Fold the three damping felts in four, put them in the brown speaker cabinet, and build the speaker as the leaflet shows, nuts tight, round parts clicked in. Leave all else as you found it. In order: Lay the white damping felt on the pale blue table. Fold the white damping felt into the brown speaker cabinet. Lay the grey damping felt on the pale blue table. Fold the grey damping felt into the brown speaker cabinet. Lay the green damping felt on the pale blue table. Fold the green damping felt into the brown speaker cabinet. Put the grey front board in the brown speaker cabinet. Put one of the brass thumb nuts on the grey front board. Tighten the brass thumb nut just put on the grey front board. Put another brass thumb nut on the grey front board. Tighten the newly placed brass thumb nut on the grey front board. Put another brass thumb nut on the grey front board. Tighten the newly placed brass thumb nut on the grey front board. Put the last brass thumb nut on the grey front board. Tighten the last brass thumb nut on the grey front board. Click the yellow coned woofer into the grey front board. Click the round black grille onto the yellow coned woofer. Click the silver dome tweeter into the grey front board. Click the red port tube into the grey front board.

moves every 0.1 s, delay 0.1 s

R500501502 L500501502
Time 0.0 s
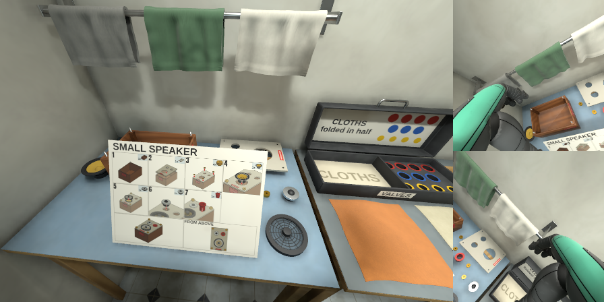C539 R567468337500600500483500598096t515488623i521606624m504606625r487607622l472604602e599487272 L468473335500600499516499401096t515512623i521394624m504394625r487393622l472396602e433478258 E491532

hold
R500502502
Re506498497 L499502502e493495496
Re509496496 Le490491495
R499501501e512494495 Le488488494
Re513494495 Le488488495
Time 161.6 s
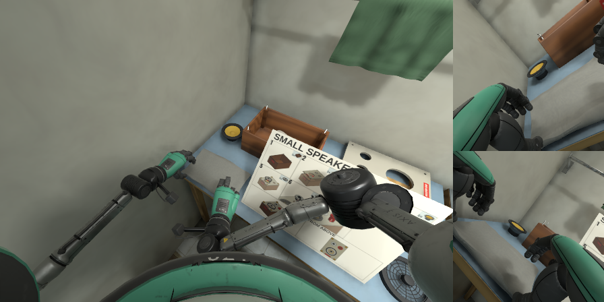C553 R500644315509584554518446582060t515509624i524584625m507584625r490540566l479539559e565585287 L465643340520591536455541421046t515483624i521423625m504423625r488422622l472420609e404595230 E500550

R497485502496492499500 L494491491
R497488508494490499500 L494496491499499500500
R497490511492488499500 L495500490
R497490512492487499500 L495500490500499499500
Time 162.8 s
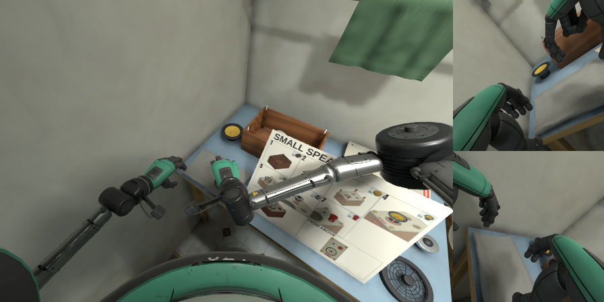C553 R496629324493595530474469591060t515509624i524584625m507584625r490540566l479539559e584561298 L459637327519591536459541418046t515483624i521423625m504423625r488422622l472420609e401590216 E500550

R496503516494487497500e511478502 L496503494500498500500
R496504516494487496500 L497502495500497500500
R496504516494486496500 L497502494499497500500
R496505515494486496500 L497503494499497500500
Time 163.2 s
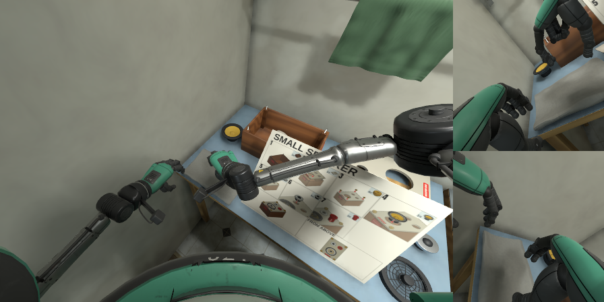C553 R495629329492598520455479587060t515509624i524584625m507584625r490540566l479539559e586553299 L458637325517591537462541417046t515483624i521423625m504423625r488422622l472420609e404590212 E500550

R496504515494487496500 L497503494500498500500
R496503516494487496500 L497503495500498500500
R496504516494487496500 L497503494500498500500
R496504516494487497500e491475507 L497503494500497500500
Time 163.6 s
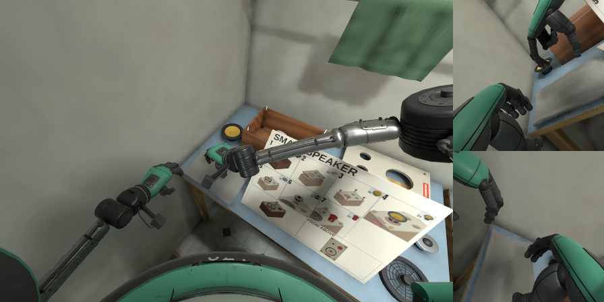C553 R493631335495599511438489578060t515509624i524584625m507584625r490540566l479539559e584547302 L457638322516592537465540416046t515483624i521423625m504423625r488422622l472420609e406591208 E500550

R495504515495487497500 L497503494500497500500
R496503514495488497500 L497502495
R497502511496491497500 L497502497500499500500
R498502508498494498500e493489502 L498502498500499500500
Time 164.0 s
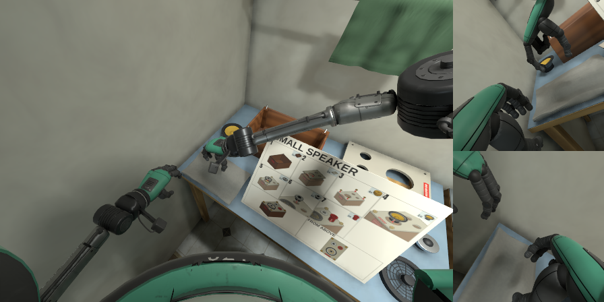C553 R492631340498600502424497565060t515509624i524584625m507584625r490540566l479539559e577536305 L456638319514591538468540414046t515483624i521423625m504423625r488422622l472420609e409591204 E500550

R498502504499497499500e500497500 L498502499
Re504499499
hold
hold
